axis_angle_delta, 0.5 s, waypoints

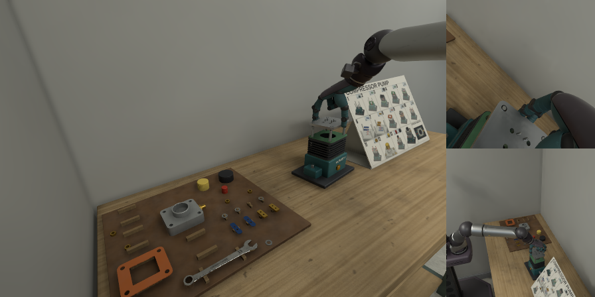R 613 -336 191, -1 -7 -100, 99 11 -2, 78, tips 15 3 125, 24 97 127, 6 96 125, -10 42 56, -22 42 51. Base. Camera 177 278 417, 82 -41 -40, -48 -87 -9

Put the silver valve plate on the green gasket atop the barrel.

position: -0.1 0.1 -1.4; rotation: -0.32 -0.92 0.22 0.1; gripper: 6.3; thumb: 0.1 3.5 -0.4; index: -0.1 -1.4 0.2; middle: -0.1 -2.1 -0.2; ring: 0.0 0.0 0.0; little: 0.0 0.0 0.0
base: 0.0 0.0 0.0
